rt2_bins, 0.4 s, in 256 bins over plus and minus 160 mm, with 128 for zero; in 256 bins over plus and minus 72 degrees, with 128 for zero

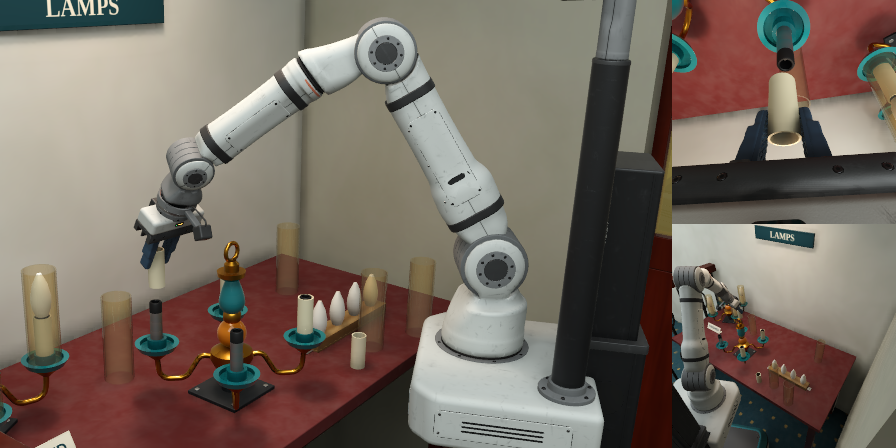R 657 40 278, 40 -25 -88, 51 86 -1, 30. Camera 92 1384 809, 16 -94 -30, -98 -18 4

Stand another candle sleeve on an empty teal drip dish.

0 128 132 126 128 128 128 197
